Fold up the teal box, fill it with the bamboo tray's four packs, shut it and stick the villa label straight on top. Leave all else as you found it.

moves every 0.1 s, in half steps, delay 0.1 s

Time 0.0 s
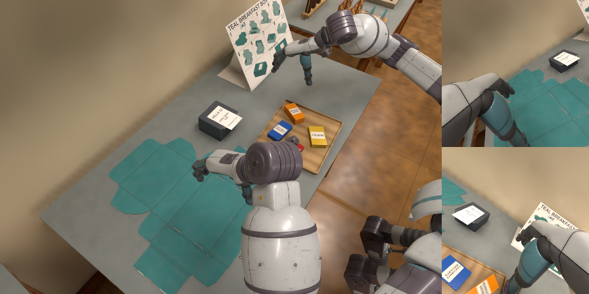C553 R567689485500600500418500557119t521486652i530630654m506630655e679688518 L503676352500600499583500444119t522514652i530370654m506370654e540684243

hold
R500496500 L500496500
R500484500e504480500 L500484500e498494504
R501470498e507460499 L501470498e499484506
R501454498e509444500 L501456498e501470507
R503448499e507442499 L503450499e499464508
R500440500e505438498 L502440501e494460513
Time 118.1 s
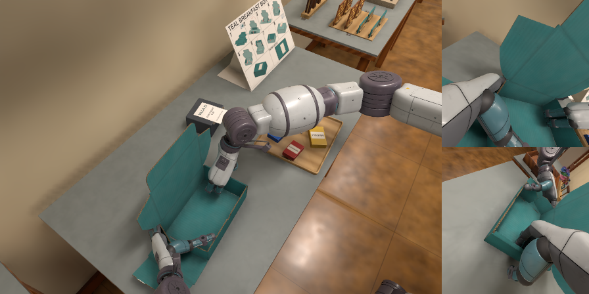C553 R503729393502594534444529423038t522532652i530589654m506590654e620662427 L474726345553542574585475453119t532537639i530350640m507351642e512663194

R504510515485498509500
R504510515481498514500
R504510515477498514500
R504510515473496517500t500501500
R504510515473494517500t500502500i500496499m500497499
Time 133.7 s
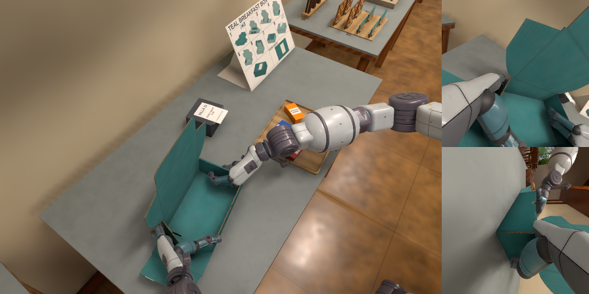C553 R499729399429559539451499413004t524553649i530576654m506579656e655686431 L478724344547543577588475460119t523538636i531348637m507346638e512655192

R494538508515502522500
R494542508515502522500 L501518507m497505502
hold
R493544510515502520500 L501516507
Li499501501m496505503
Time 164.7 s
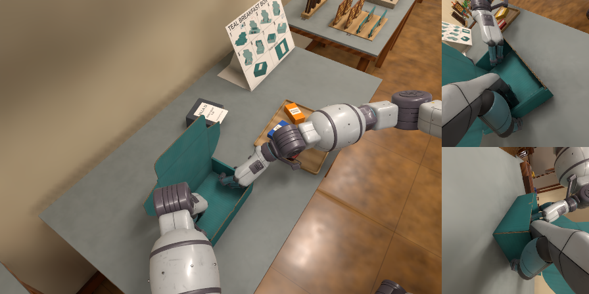C553 R508731398446574541439499421004t521549651i529572653m506574653e658685433 L473729347468594484450469419029t522464652i530414654m506415654e503676231

Lt501490498i499511498m500504499
L494504498t501489498i499511498m500504499
L488508493503500497500t501488497i500512497m500505499
L483510488508502492500t502487497i500513497
L484512487511504490500t502488497i500514497m500506499
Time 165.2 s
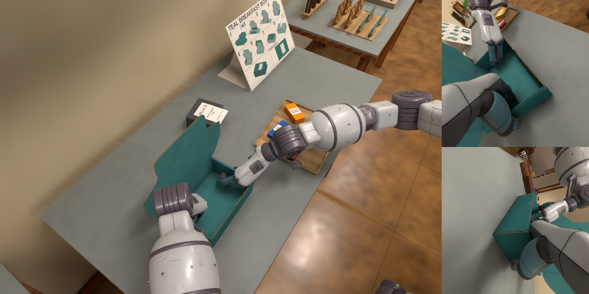C553 R508731398446574541439499421004t521549651i529572653m506574653e658685433 L472729347469594485450470419024t522461652i530417654m506417654e503676230

L487510490514504489500t501489497i500514496m500507498
L489510491519504486500t501490497i499516496m500508498
L489510491522504485500t501489497i499517495
L490510489525504483500t501488497m500507498
L489508491528506481500t501488497i500517495m501508498
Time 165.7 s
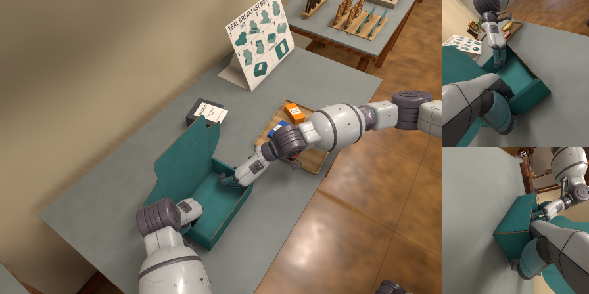C553 R508731398446574541439499421004t521549651i529572653m506574653e658685433 L471730345479598499445487418014t522455650i529420654m506420654e506677224

L489508491528506481500t501488496i500518494m501508497
L492506494522504485500t502488496i500519494m500509497
L496506498500500500500t502488496i500519494m500509496
L500504504479496513500t502488496i500519493m500510496
L503504508469494521500t502487496i499519493
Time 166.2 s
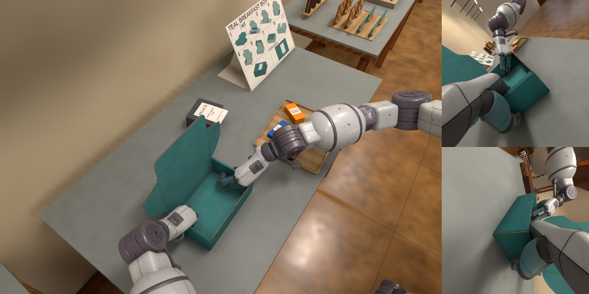C553 R508731398446574541439499421004t521549651i529572653m506574653e658685433 L470731345490598516442507419008t522451649i530423654m506423654e509681220

L501506507470494520500
L498506504481496514500t502482494i499519493m501508497e486484518
R497520501 Lt502480493m501508497
Lt503477491i500518493
Li500520493m500509497
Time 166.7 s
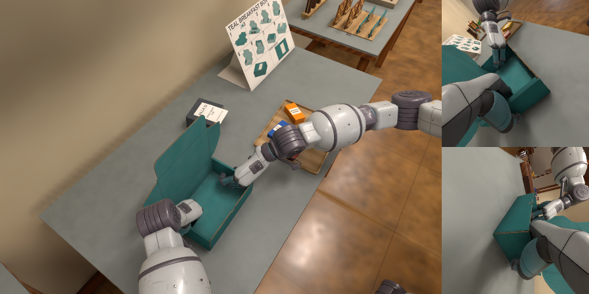C553 R508731398446574541439499421004t521549651i529572653m506574653e658685433 L471731345477597497445485418007t522453651i529426653m506426653e505677224

hold
L497506503491498505500
L500506509481494514500t503476491i501520493m500509496
hold
L496506505497498501500
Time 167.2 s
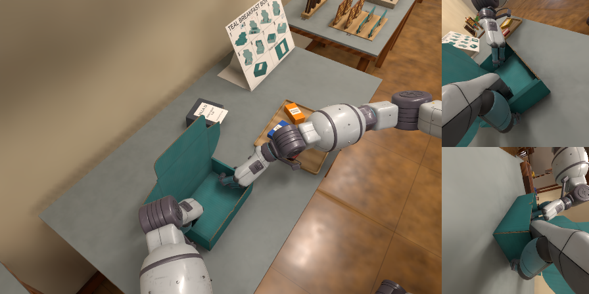C553 R508731398446574541439499421004t521549651i529572653m506574653e658685433 L471731345474596492447479418006t522454652i529427653m506427653e504676227

L494506498512502492500t502472488i499517493m501506497
R497520501 L493508495521504487500
L493510495524506484500
L493510497526506481500t502475490m500507497
L493510497528506481500
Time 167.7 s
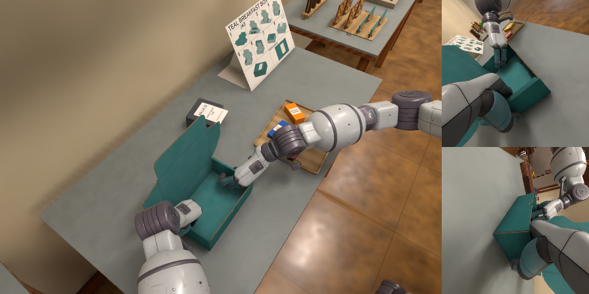C553 R508731398446574541439499421004t521549651i529572653m506574653e658685433 L471731345480598501446490417003t522452651i529429653m506428653e506677223

L493510497528506481500
L497510501512502492500
L501512507489498506500t502478492i500519492m501508496
L503512512473496517500
L505512513467494521500
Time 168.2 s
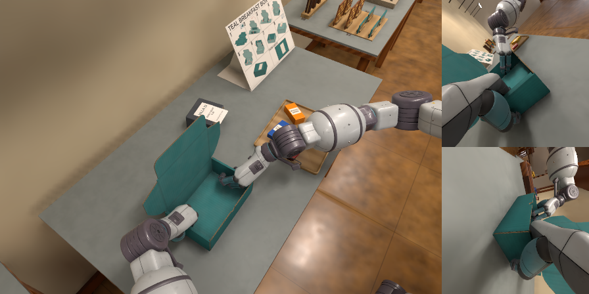C553 R508731398446574541439500421004t521549651i529572653m506574653e658685433 L470731345488598513443504418003t522451651i530428654m506427653e508679220

L504512511476494516500
L501512507488496508500
L498512504495500502500t502476490i499517493
hold
hold
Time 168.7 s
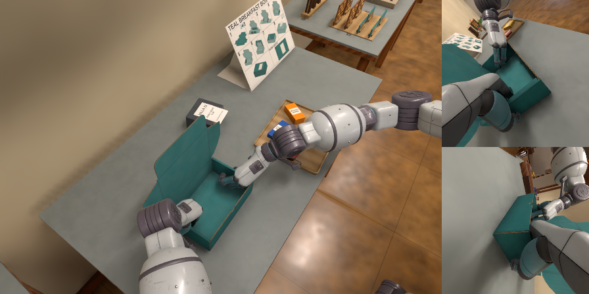C553 R508731398446574541439499421004t521549651i529572653m506574653e658685433 L471731345477597497447485417004t522453652i530429653m506429653e505677225

L494510504511502505500e505498478
L491506505524504510500t501480492i499515494m500505498
L489504506530506515500t500486495i499510496m500503499
L488500508532506516500t500491497i499506497m500502499
L487498510531506520500t500497499i500502499m500501499
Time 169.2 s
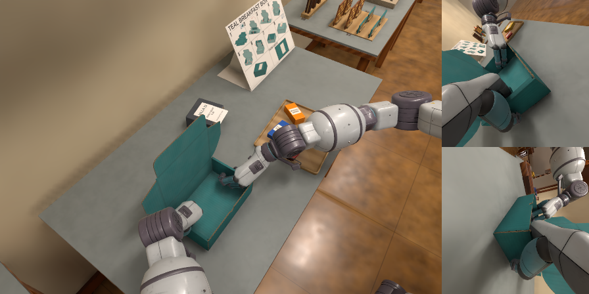C553 R508731398446574541439499421004t521549651i529572653m506574653e658685433 L470731346473596506446490416004t522453652i530430653m506428653e507677218

L490498509529504524500t501499500i501500500
L492500508526502526500
L493502506523502527500t499498500i499497501m500498501
L491502505522500529500t499492498i499501500m500500501
L491506505520500530500t500485495i499506498m500503499
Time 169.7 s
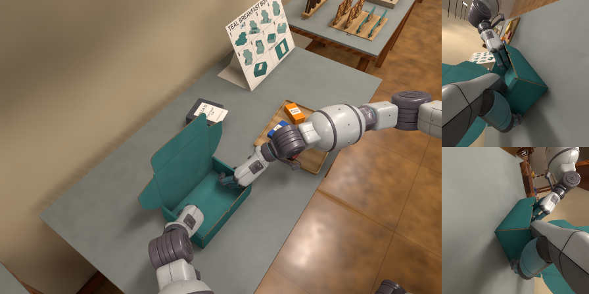C553 R508731398446574541439499421003t521549650i529573653m506573653e658685433 L467729349454583531444500417009t523457653i531428654m506427653e512678208

L494506504520500530500t500481494i499511496m500506498
L493506506520500528500t501480493i500511496m500507497
L496510505516500522500t502474489i500515494m500509496
L498514504513500516500t502473488i500516493m500510495
L499516502510500513500t502472488i499516493m501511495
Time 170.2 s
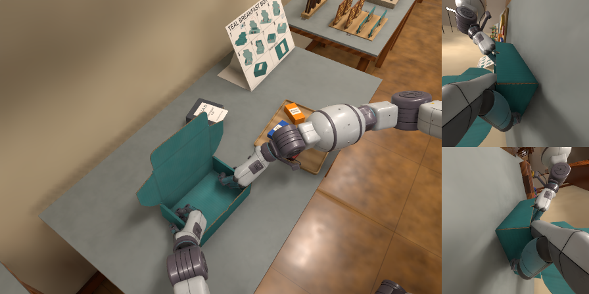C553 R508731398446574541439499421003t522549650i529573653m506573653e658685433 L465730350437564543444500417004t522453652i530430653m506427654e517680200

L499516502508500512500
L499522502510500517500
L499528502515500522500
L500534500516502522500
L500538500518502523500
